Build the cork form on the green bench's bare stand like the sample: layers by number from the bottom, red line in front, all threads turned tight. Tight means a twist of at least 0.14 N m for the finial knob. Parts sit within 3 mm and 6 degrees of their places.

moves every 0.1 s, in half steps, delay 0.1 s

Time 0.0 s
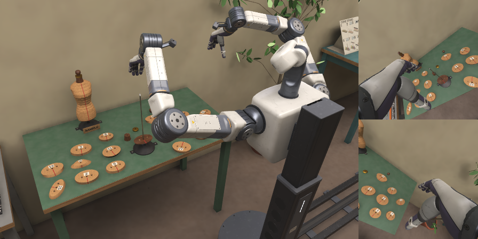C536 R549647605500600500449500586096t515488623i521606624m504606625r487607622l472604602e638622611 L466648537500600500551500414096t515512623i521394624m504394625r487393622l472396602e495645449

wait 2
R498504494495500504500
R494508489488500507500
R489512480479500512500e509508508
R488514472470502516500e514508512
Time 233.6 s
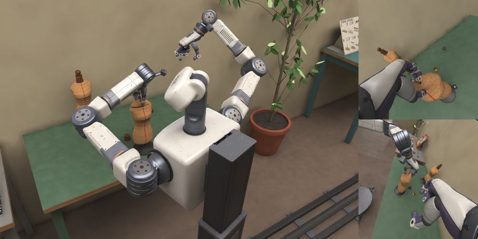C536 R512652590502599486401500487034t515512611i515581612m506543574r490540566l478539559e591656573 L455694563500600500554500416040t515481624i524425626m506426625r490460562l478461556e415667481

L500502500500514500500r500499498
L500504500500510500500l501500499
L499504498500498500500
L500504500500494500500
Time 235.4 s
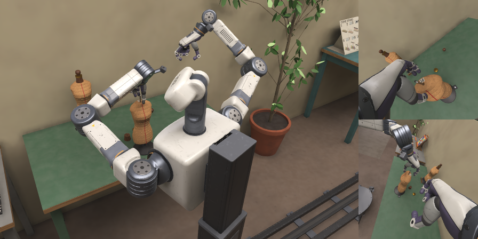C536 R513652590502599486401500487034t515512611i515581612m506543574r490540566l478539559e591656573 L455690563500600500551500414061t515491624i524415626m506415625r490459564l479460558e415664481

L502492499r499500502l500501501
L500476500
L498456501500502500500r500501501
L494440505500506500500l500500501
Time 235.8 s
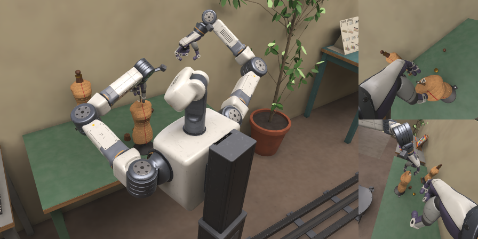C536 R513652590502599486401500487034t515512611i515581612m506543574r490540566l478539559e591656573 L455685563500600500551500414061t515491624i524415626m506415625r490459565l478461559e416662481

L487444510500516500500
L478468515500528500500
L472492520500536500500
L471502521500540500500
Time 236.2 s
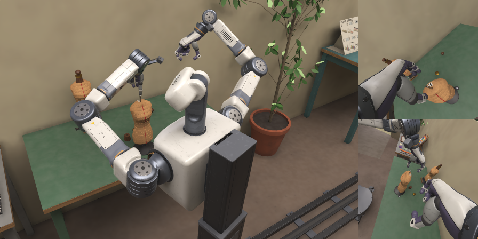C536 R513652590502599486401500487034t515512611i515581612m506543574r490540566l478539559e591656573 L451678567500600499532500405061t515491624i524415626m506415625r490460566l478461560e415660480

L471502521502540499500
L472500520502540499500
L472500520500538500500
L471500521501538502500e497508500
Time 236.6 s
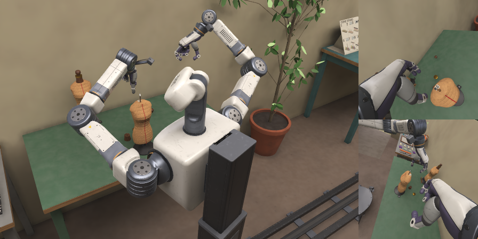C536 R513652590502599486401500487034t515512611i515581612m506543574r490540566l478539559e591656573 L446678570500600499508499400061t515491624i524415626m506415625r490460566l478461560e413664479

L471500521501540502500e499506498
L471500521502540499500
L471504521500540500500
L472508520500540500500
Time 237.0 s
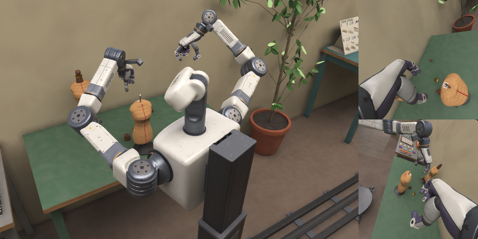C536 R513652590502599486401500487034t515512611i515581612m506543574r490540566l478539559e590656573 L439678575500600500476500403061t515491624i524415626m506415625r490460566l478461560e414665480

L472518520500540500500
L472528520500538500500
L474550518500536500500e513504513
L475576517500534500500e506504508
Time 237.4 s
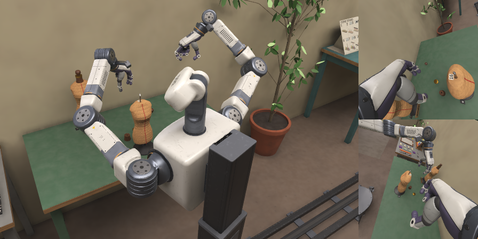C536 R513652590502599486401500487034t515512611i515581612m506543574r490540566l478539559e590656573 L435684579500600499454500411061t515491624i524415626m506415625r490460566l478461560e418667484

L480596513501526502500e496516498
L489608509501514502500e489540493
L492614503500508500500e488556491
L494614502
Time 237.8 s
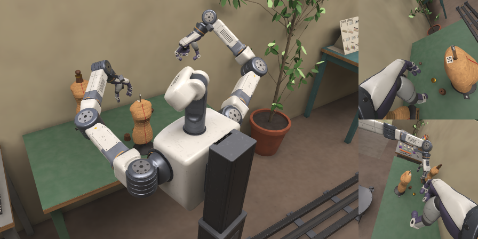C536 R513652590502599486401500487034t515512611i515581612m506543574r490540566l478539559e591656573 L432705581500600500443500418061t515491624i524415626m506415625r490460566l478461560e417673483

L494616502500506500500
L497616502
L497614502500506500500
L497614502e511552501
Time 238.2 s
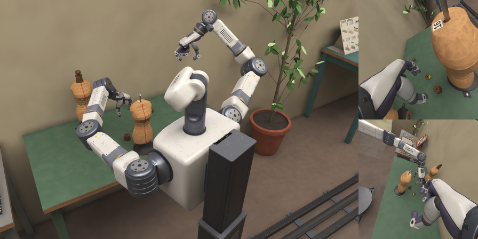C536 R513652590502599486401500487034t515512611i515581612m506543574r490540566l478539559e591656573 L431731581500600499440499420061t515491624i524415626m506415625r490460566l478461560e418686483

L497610502502506499500e514538504
L498606501e513526507
L497586502501504502500
L497564502
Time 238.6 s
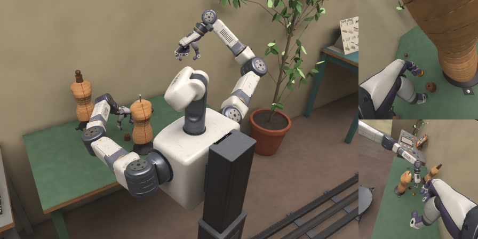C536 R513652590502599486401500487034t515512611i515581612m506543574r490540566l478539559e591656573 L430751582500600500438500422061t515491624i524415626m506415625r490460566l478461560e421693484

L500540500500502500500
L500518500
hold
hold
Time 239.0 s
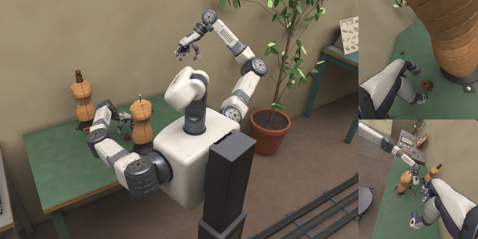C536 R513652590502599486401500487034t515512611i515581612m506543574r490540566l478539559e591656573 L430755582500600500437500422061t515491624i524415626m506415625r490460566l478461560e423696485

hold
L498518501t500494500i500509500m500505500
L498536501
L501544502i500504499m500505500
L501536502t500496500i500502499m500505500
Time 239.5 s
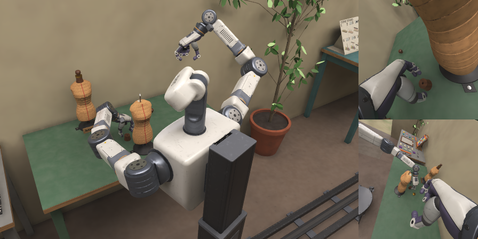C536 R513652590502599486401500487034t515512611i515581612m506543574r490540566l478539559e591656573 L430760582500600500437500422050t515486624i524423626m506420625r490460566l478461560e426698486

L500530500t500499500i500502500m500501500
L500522500t500497500i499504500m500501499r500499498l501500498
Lt500499500i500501500m500502500r500499500l501500500
L500504500t500496500i500501500m500504500r500500499l501500498
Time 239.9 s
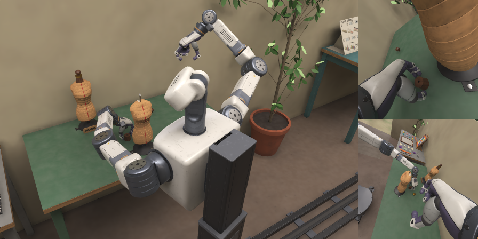C536 R513652590502599486401500487034t515512611i515581612m506543574r490540566l478539559e591656573 L430765582500600500437500422045t515484624i523425625m506422625r490459565l479461559e428700488

Lt500498500m500501500r500500501l500500501
Lt500499500i500499500
Lt500501500m500499500
Lt500489500i500512500m500512500r500500501
Li500512500m500512500
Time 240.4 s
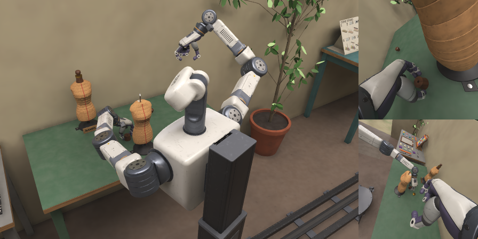C536 R513652590502599486401500487034t515512611i515581612m506543574r490540566l478539559e591656573 L430765582500600500437500422039t515481624i524426625m506426625r490460566l479461560e428700487

Lt500489500i500508500m500511500
Lt500496499i499501499m500500499
Lt501491497i499503498m500502498r500500497l500500498
Lt501489497m500503498l501500497
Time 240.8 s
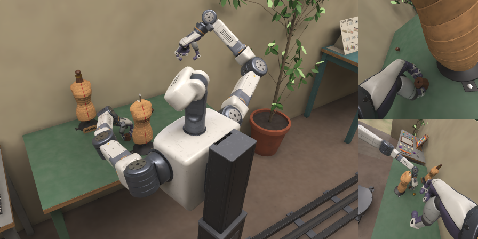C536 R513652590502599486401500487034t515512611i515581612m506543574r490540566l478539559e591656573 L430765582500600500437500422028t515475624i524432625m506431625r490460566l479461559e428700487

Lt501492498m500503499
Lt501492498i499505499m500505498r500500497l501499497
L500494500
L500484500t501491498i499506499r500500497l500500498
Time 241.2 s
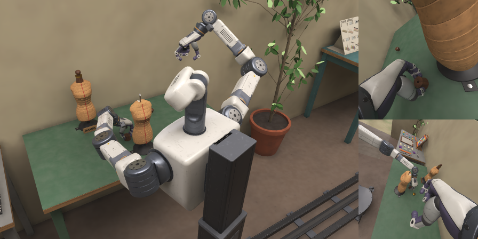C536 R513652590502599486401500487034t515512611i515581612m506543574r490540566l478539559e591656573 L430765582500600500437500422028t515475624i524432625m506432625r491460562l479460556e428700487

L500466500m500504499r500500497l500500498
L500448500l500500498
L500426500t501490498r499499497l500499498e469460489
L500402500l500499498
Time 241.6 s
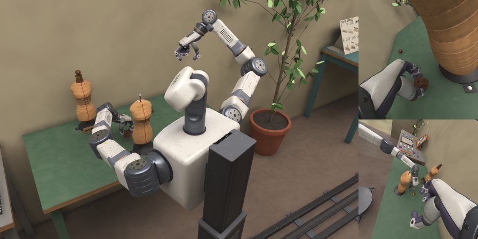C536 R513652590502599486401500487034t515512611i515581612m506543574r490540566l478539559e591656573 L430755582500600500437500422028t515475624i524432625m506432625r490460559l479460553e424696486

L499388498m500505499
L500382500t500489498r500499499l500499498
L500382500r500499499
L500384500500500500500e490434497
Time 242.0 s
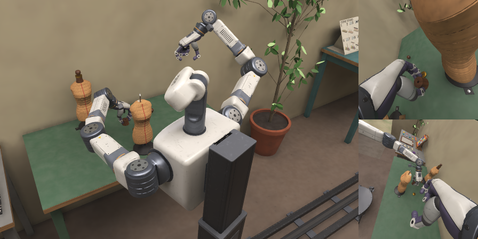C536 R513652590502599486401500487034t515512611i515581612m506543574r490540566l478539559e591656573 L430731582500600500437500422027t515475624i524432625m506432625r490458557l478458551e419684484

L502384499500498500500r500499499e492428499
L502382499500494500500e497428500
L505380496500490500500e499434498
L506382495500486500500e499434493
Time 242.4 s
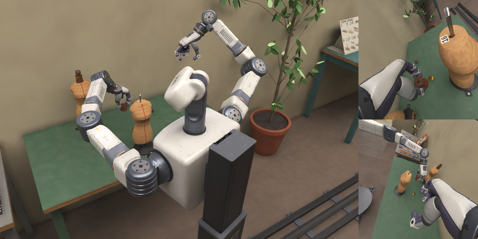C536 R513652590502599486401500487034t515512611i515581612m506543574r490540566l478539559e591656573 L430708581500600500440500420027t514475624i524432625m506432625r490458556l478458551e418670484

L511382494500480500500e500430490
L511384491500476500500e501428489
L517388486500470500500e499432483
L525394480500466500500e497430474
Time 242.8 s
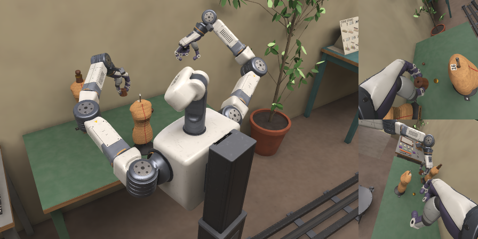C536 R513652590502599486401500487034t515512611i515581612m506543574r490540566l478539559e591656573 L433684580499600500454500411027t514475624i524432625m506432625r490458556l478458551e417656481

L543414471500464500500t502489497r500499500
L562444456500462500500t502488497i499506499m499506498
L575478446499464498500
L577508442499468498500e481458454
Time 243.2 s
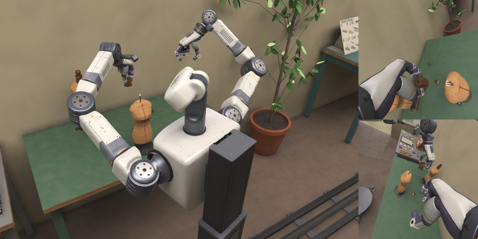C536 R513652590502599486401500487034t515512611i515581612m506543574r490540566l478539559e591656573 L444672572499600500478500402027t515474624i524432625m506432625r490457556l478458551e414645472

L567520449500474497500m500506498
L553520461502482499500
L533514477499488498500
L515506490
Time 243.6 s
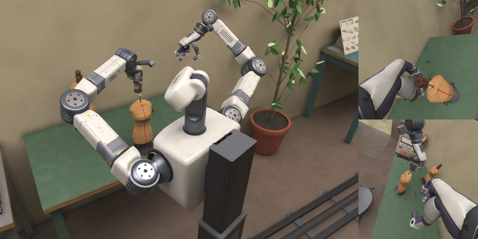C536 R513652590502599486401500487034t515512611i515581612m506543574r490540566l478539559e591656573 L455675563500600501492501400027t515474624i523432625m506432625r490457556l478458551e413639467

L504502499
hold
hold
hold
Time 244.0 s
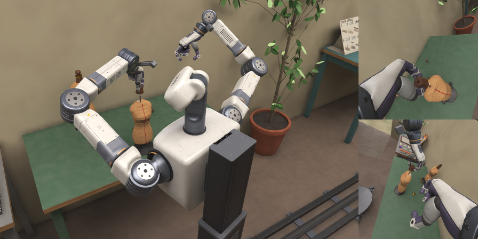C536 R513652590502599486401500487034t515512611i515581612m506543574r490540566l478539559e591656573 L456675563500600500493500400027t515474624i523432625m506432625r490457556l478458551e413639467

L500504500
L500510500t500488497
L500512500
L500512500
L500510500
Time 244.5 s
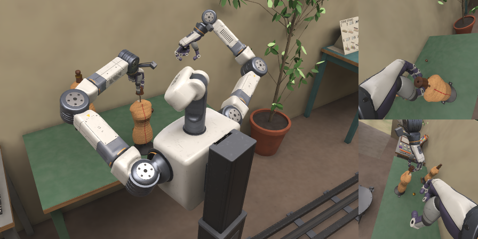C536 R513652590502599486401500487034t515512611i515581612m506543574r490540566l478539559e591656573 L456678563500600500493500400027t515474624i523432625m506432625r490457556l478458551e412640467

L500512500
L500512500
L500512500
L500512500
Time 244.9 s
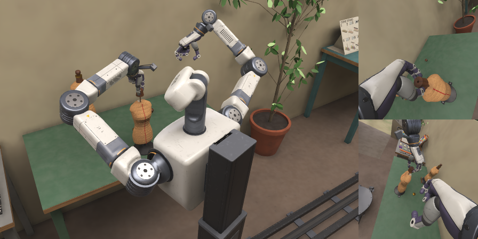C536 R513652590502599486401500487034t515512611i515581612m506543574r490540566l478539559e591656573 L456680563500600500493500400027t515474624i523432625m506432625r490457556l478458551e412641467

L500512500
L500512500
L500512500
L500512500
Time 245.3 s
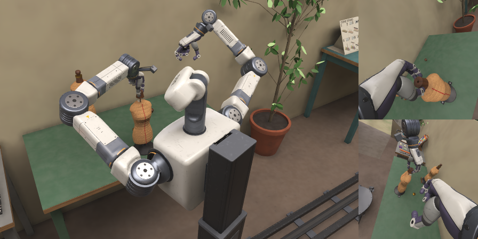C536 R513652590502599486401500487034t515512611i515581612m506543574r490540566l478539559e591656573 L456683563500600500493500400027t515474624i523432625m506432625r490457556l478458551e411642468

L500510500
L500510500
L500512500
L500512500e500498497
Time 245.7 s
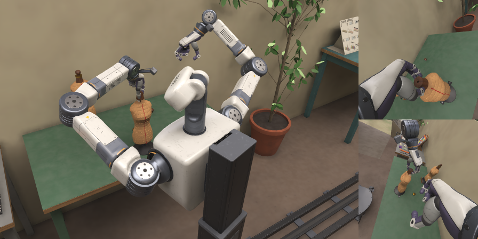C536 R513652590502599486401500487034t515512611i515581612m506543574r490540566l478539559e591656573 L456685563500600500493500400027t515474624i523432625m506432625r490457556l478458551e411643468

L500512500
L500510500
L500510500
L500512500
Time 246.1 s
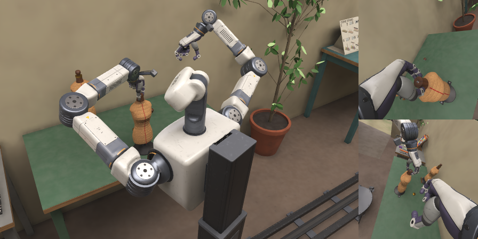C536 R513652590502599486401500487034t515512611i515581612m506543574r490540566l478539559e591656573 L456687563500600500493500400027t515474624i523432625m506432625r490457556l478458551e411643468

L500512500
L500512500
L500510500
hold
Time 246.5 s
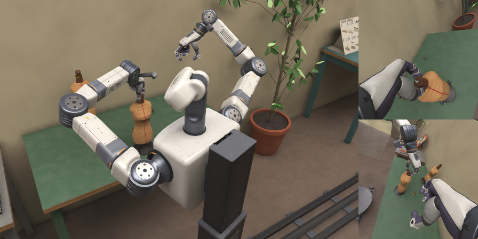C536 R513652590502599486401500487034t515512611i515581612m506543574r490540566l478539559e591656573 L456689563500600500493500400027t515474624i523432625m506432625r490457556l478458551e411644468

L500502500
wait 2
Rt500500501i500502502m500500501
Rt501496506i501507508m499501512
Rt503487511i503516512m498514534
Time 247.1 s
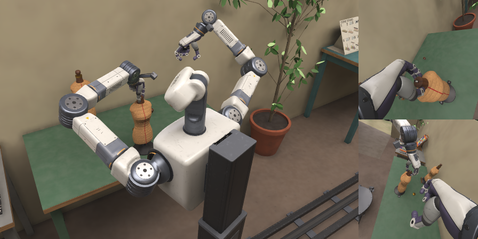C536 R513652590502599486401500487035t515512611i515582613m506543574r490540566l478539559e591656573 L456690563500600500493500400027t515474624i523432625m506432625r490457556l478458551e410645468

Rt498480511i505520510m499544548
Rt498481506i507516504m501558538
Rt501488501i506507500m502547517
Rt500495500i504502500m502526502
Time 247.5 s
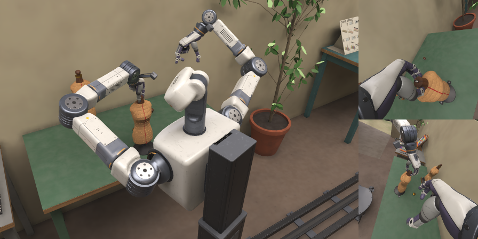C536 R513652590502599486401500487091t515491623i521604624m505590626r490540566l478539559e591656573 L456690563500600500493500400027t515474624i523432625m506432625r490457556l478458551e410645468

Rt500498500
hold
hold
R487520503t500511501i500488501m500489499 Lt500494499i500504499m500503499
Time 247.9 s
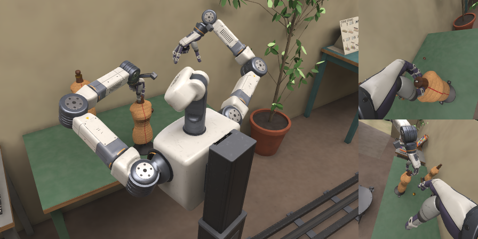C536 R513652590502599486401500487096t515488623i524606624m507606626r490540566l478539559e591656573 L456690563500600500493500400027t515474624i523432625m506432625r490457556l478458551e410644468

R471544505503500500500t500516501 Lt501500500i500501500m500501500
R453570509t500515501i500488500m500489500 Lt500502500i500498500m500498500
R442584510503498500500t500512500i500489500m500487501 L498498501t500504500i500495500m500495500
R435592511503498500500t500513500i500488500m500487500 L500490500t500505500i500493500m500493500r500501502l500501501
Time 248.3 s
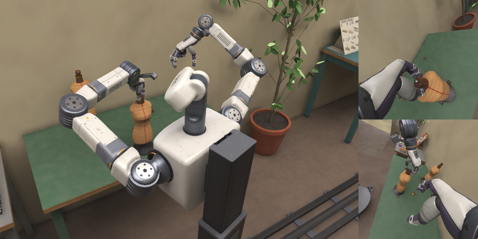C536 R504664592502599487401500486071t515505625i524590625m507592625r490540566l478539559e589659574 L456689563500600500493500400032t515477624i524430626m506430625r490457556l478458551e410644468

R435594511504498502500t500506500i500488500m500488500e485510510 L500476500t500505500m500495500r500500504l501502505
R435596511t500505500i500496500m500495500 L498452497r500501505l500501504
R435596511505500503500t500503500i500496500m500495500 L489436489t500501500r500501503l501502504
R432598511 L463442466501496502500r500503504l500501504e482476458
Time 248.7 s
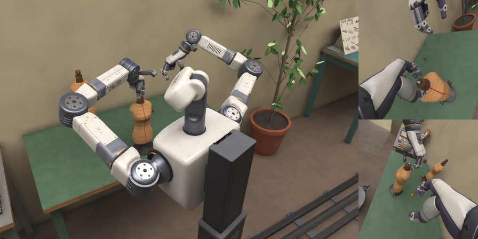C536 R493681594502599489401500485053t515513625i524580626m507581625r490540566l478539559e585661577 L455683563500600500493500400041t515481624i524425626m506425625r490458560l478460555e411642467

R432596511504498502500t500499500i500499500m500499500 L434462440500494500500m501500500l500501504e464484432
R432594511504498502500t500504500i500497500m500498500r500500499 L418478425500494500500r500502503e453496415
R431594509504498502500t500502500i500499500m500499500r499500500 L415482422500494500500r500500502e453506412
R432598511504500502500t500504500i500498500m500497500r500500499 L415482422500494500500l501500501e458508411
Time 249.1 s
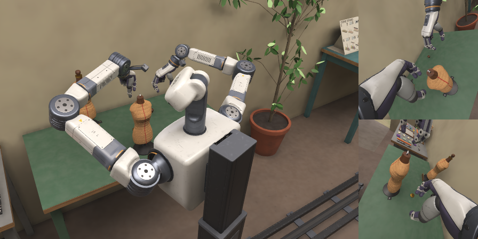C536 R479701596501600492401500484047t515515625i524577626m506578625r490540566l478539559e577664581 L442675551500600501497500400041t515481624i524425626m507425625r490461564l478461559e403640451

R435596511505500503500t499500500i500501500m500499500r500500501 L419482424499494498500r500499501e463510412
R436596512505498503500t500499500m500501500 L418484422497494500500r500499501e469512412
R436594512504498502500t500499500m500501500 L418484422498494501500e476514415
R433596512504500502500 L416484423500494500500e480516416
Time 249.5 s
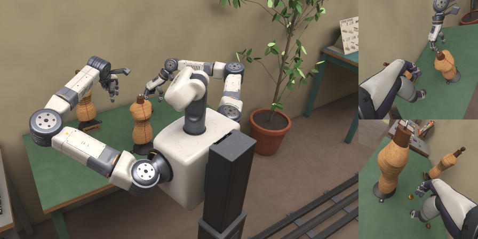C536 R465720599500600494402499483046t515516625i524578626m506577625r490540566l478539559e565669584 L426672535500600500501500400041t515481624i524425626m507425625r490460565l479461559e396642433

R432598511506500501500 L416482423500492500500
R432594511506498501500i500499500 L416484423500492500500
R435594511504498502500 L419484424498494501500
R437592511504500502500e425546496 L422484427497494500500
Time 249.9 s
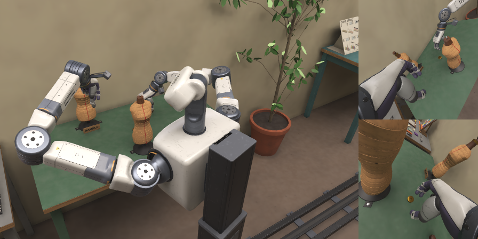C536 R452740601500600497402499482046t515516625i524578626m507577625r490540566l478539559e549677585 L408669520500600501506501400041t515481624i524425626m507425625r490459566l479461560e393647416

R443584509504500502500e434542491 L428486435499494498500
R453566509e441536490 L443488448
R467546506504500502500 L460492463500498500500
R484520505 L481494482498498501500
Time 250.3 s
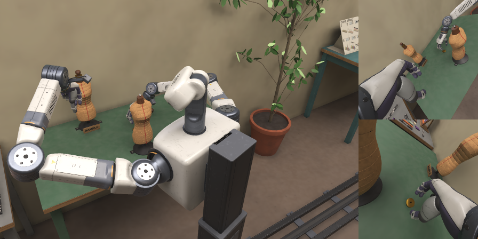C536 R441756603499600499402499481046t515516625i524577626m507577625r490540566l478539559e537685583 L395666507501600501509501400041t515481624i524425626m507425625r490459566l479461560e393650407

R496508501501500502500
hold
hold
hold
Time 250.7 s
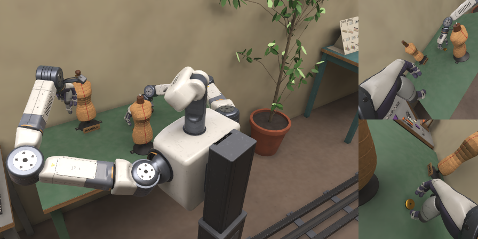C536 R440758603499600500402499481046t515516625i524577626m507577625r490540566l478539559e536685583 L394665506500600500510500401041t515481624i524425626m507425625r490459566l479461560e393650407

R498518501
R496534501
R497544500
R497538500
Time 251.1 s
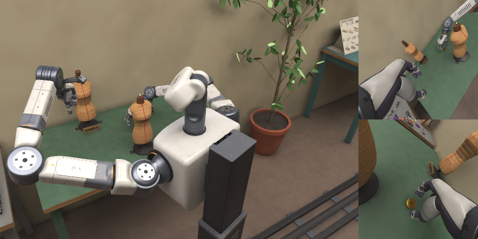C536 R439762603498600500402498481046t515516625i524577626m507577625r490540566l478539559e535689582 L394665506500600500510500401041t515481624i524425626m507425625r490459566l479461560e393650407

R500530500
R500522500
hold
hold
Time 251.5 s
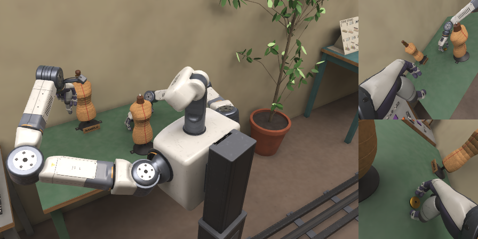C536 R439767603499600500402498481046t515516625i524577626m507577625r490540566l478539559e534692582 L394665506500600500510500401041t515481624i524425626m507425625r490459566l479461560e393650407

hold
hold
Rt500506500i500494500m500494500
Rt500512500i500488500m500488500
Rt500512500m500488500
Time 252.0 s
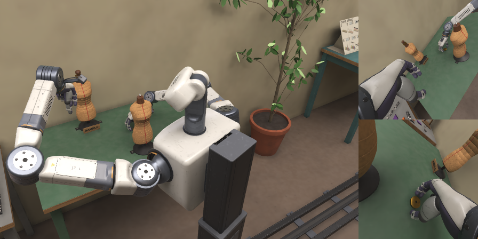C536 R439767603499600500402499481032t515522625i524569626m507570626r490540566l478539559e534692582 L394665506500600500510500401041t515481624i524425626m507425625r490459566l479461560e393650407

Rt500505500i500494500m500494500
Rt500503499i500499499m500499499r500500499
R500504500t501508498i499497499m500498498r500500498l501500499
Rt501512497i499495498m500496498r500500497l501500497
Rt501513497r500500497
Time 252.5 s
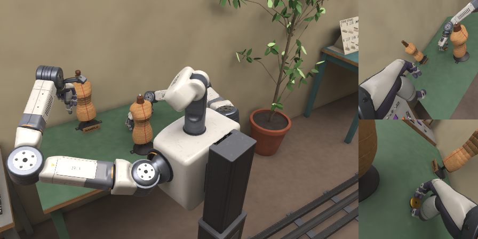C536 R439767603499600500402499481030t515523624i524568625m507568625r490540565l479539558e534692582 L394665506500600500510500401041t515481624i524425626m507425625r490459566l479461560e393650407

Ri499493499m499494499r500500497l501500497
Rr500500497l501500498
Rr500500497l500500498
R500494500m500495498r500500497l500500498
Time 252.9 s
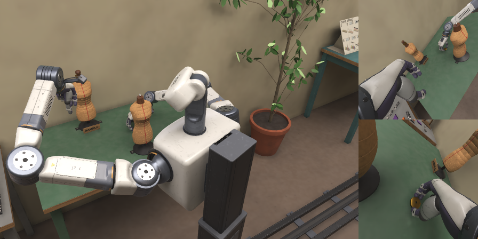C536 R439767603499600500402499481029t515523624i523567626m506567626r490540561l479539555e534692582 L394665506500600500510500401041t515481624i524425626m507425625r490459566l479461560e393650407

R500482500
R498460501r500501497l500501498e509472505
R498440501e509462508
R500418500e513454510
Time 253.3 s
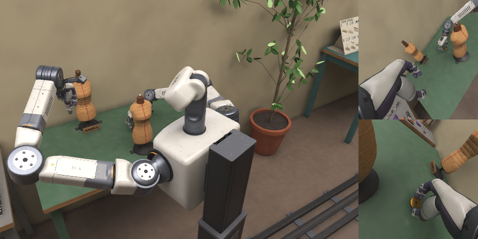C536 R439760603498600500402498481029t515523624i523567626m506568625r490541558l479540553e535687583 L394665506500600500510500401041t515481624i524425626m507425625r490459566l479461560e393650407

R502404499r500501498l500501499e517450509
R500390500e516442508 Le502494496
R501388502e515442506
R500386500r499502499l500501499e511442501
